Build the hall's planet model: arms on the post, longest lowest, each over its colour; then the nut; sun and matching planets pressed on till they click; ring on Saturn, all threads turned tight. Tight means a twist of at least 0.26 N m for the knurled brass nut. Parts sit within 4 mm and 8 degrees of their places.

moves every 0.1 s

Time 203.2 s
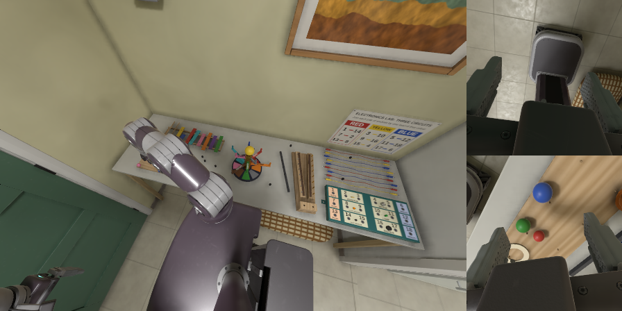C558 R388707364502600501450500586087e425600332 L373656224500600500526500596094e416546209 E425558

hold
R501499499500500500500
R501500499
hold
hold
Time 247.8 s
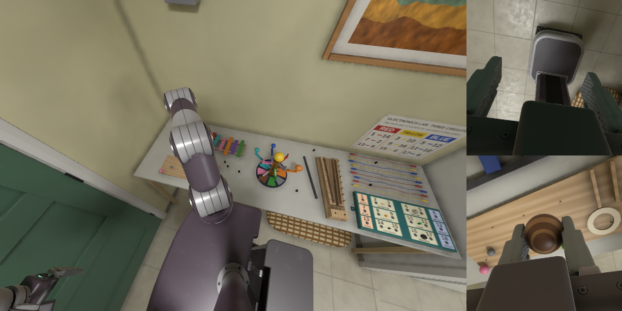C558 R446702374493600503588508453040e460581346 L372656224500600500526500596094e415546209 E425558

R564492494494536498500
R564492495495536497500
R565492495495537497500
R565491495496536496500
R565491495496536496500
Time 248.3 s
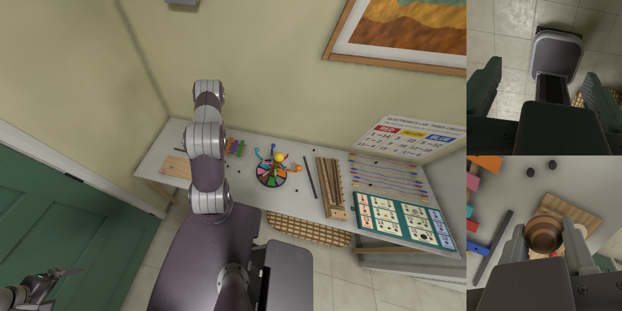C558 R479698371496600497540499408040e482576349 L372656224500600500526500596094e415546209 E425558

R564491494496537496500
R564491491496538495500
R563491487496539494500
R560490481496541493500
R556489473496543493500
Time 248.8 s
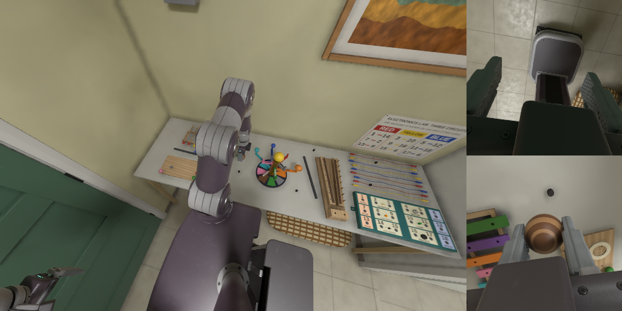C558 R511694365500600491470492405040e503573344 L372655224500600500526500596094e414546209 E425558

R549489464497544492500
R542489457497544492500
R535489455497541492500
R529490457497537492500
R521493467498528493500
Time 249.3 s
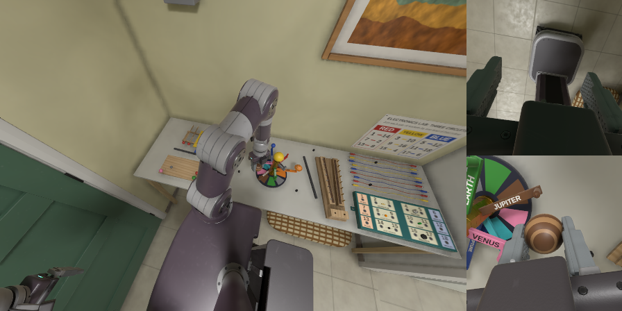C558 R533688343504599485409497458040e515567332 L372655224500600500526500597094e414546209 E425558

R514495477498519495500
R507497488499510498500
hold
hold
hold
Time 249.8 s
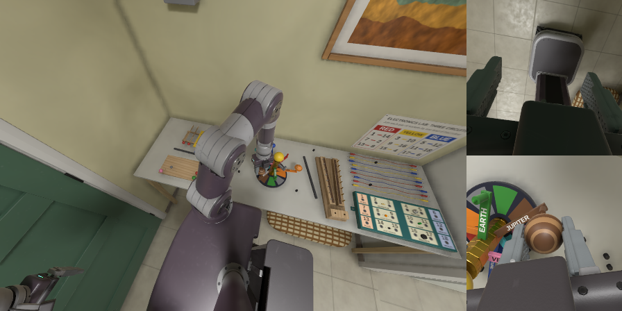C558 R535687339505599484405500470040e517566329 L372655224500600500526500596094e414546209 E425558

R502508498
R504517498
R504520498
R503519499500500499500
R501515499
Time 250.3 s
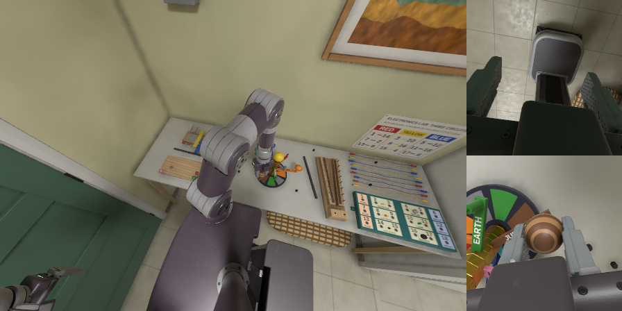C558 R537695338505598483405499470040e520573331 L372655224500600500526500596094e414546209 E425558

R499510499
R499504498
hold
hold
R501502499
R501505499
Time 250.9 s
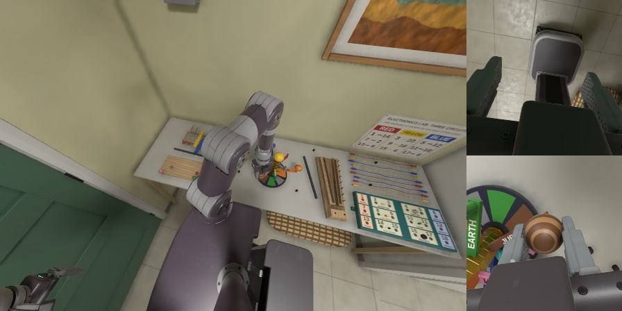C558 R537699338505598483405500470040e521576332 L372655224500600500526500596094e415546209 E425558

R501506499
R501508499
R501509499
hold
hold
R501507499
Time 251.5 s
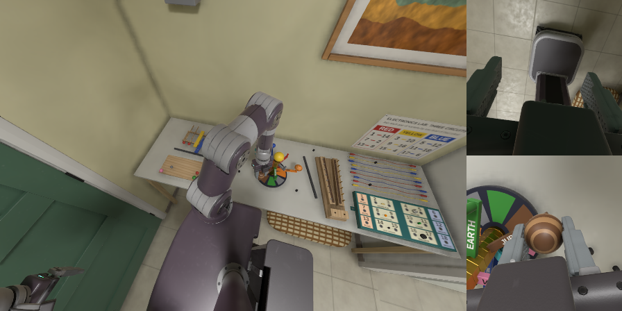C558 R537699339505598483405500470040e521577333 L372656225500600500526500596094e415546210 E425558

R502504499
R502502499
R502500499501500500514
hold
hold
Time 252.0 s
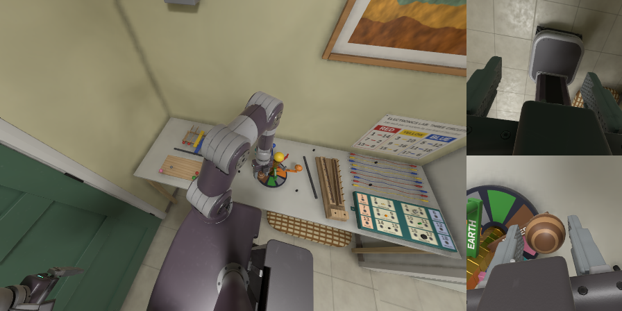C558 R537699338505598483405500470054e521576332 L372655224500600500526500596094e415546209 E425558

R500499499
R499497499
R499488499
R499478499
R497469501500497501503
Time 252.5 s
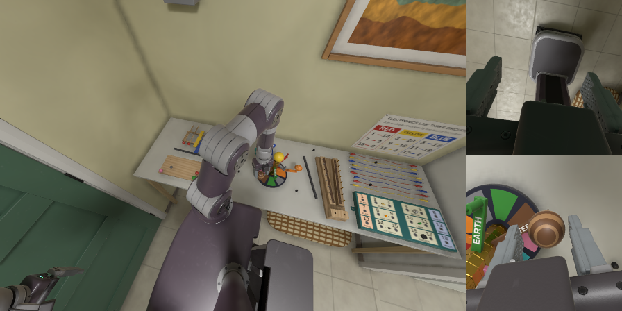C558 R537694338505599484405500470054e520572330 L372655224500600500526500596094e414546209 E425558

R492466505499492502511
R482478512499482504500
R471493520498472505509
R461505525498463507500
R454511526498457509504
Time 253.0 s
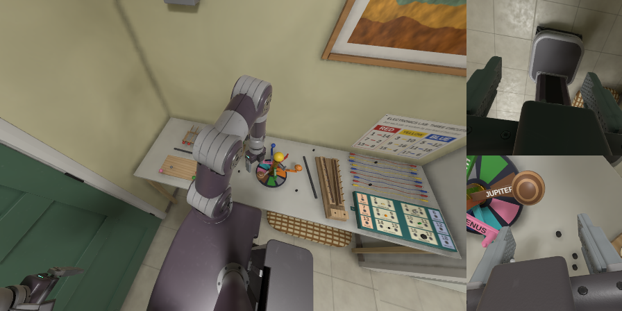C558 R526686347505599484425493435074e510565334 L372655225500600500526500596094e414546209 E425558

R449513522498455509500
R446512518498454509500
R444512514498453510500
R443513511499454510500
R443513509499454510500
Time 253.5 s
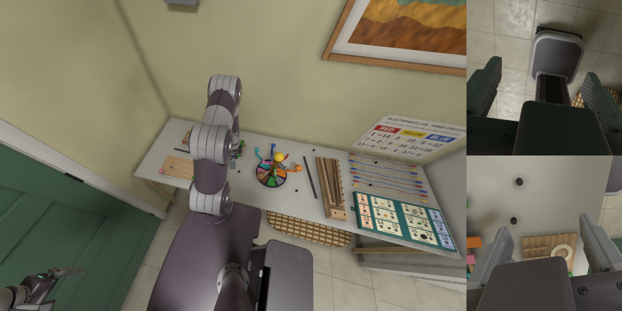C558 R498693356504598483501483402078e492570345 L372655224500600500526500596094e415546209 E425558

R443513507499454510500
R442513505499454510500
R442512501499454510500
R443512497500454510500
R443512493500454510500
